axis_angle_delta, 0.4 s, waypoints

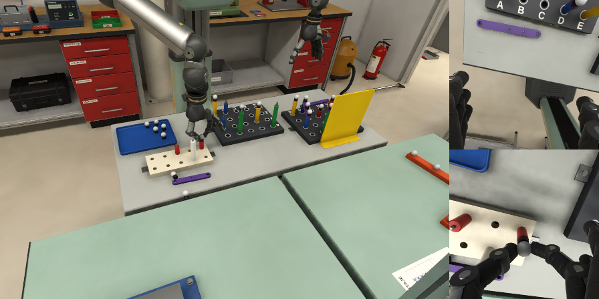R 571 -271 931, -1 7 -100, -20 98 7, 12, tips 0 -16 144, 23 78 145, 0 14 146, -23 78 145. L 414 318 1052, 0 0 -100, 0 -100 0, 126, tips 0 76 145, 23 -74 147, 0 -74 147, -23 -74 147. Base. Camera 1276 -611 1540, -64 40 -65, 50 87 4

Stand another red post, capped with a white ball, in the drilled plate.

right position: -0.1 0.1 -1.7; rotation: 0.00 1.00 -0.08 0.1; gripper: 0.0; thumb: 0.0 2.6 -1.5; index: 0.0 0.0 0.0; middle: 0.0 -4.0 -2.5; ring: 0.0 0.0 0.0
left position: 0.0 0.0 0.0
base: 0.0 0.0 0.0
